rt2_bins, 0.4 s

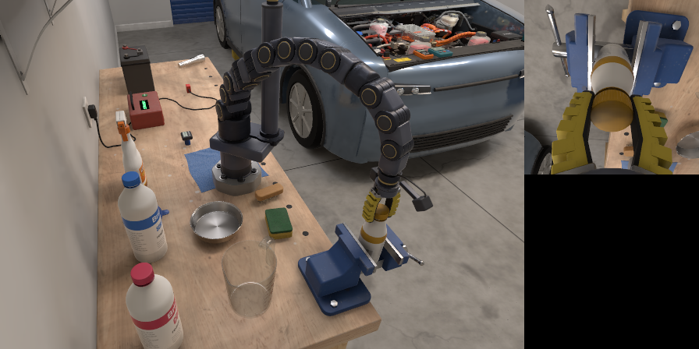R 190 472 214, 0 1 -100, 71 -71 -1, 33. Camera 820 480 765, -71 -33 -62, -43 90 1

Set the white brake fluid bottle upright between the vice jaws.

0 128 128 127 128 128 128 1
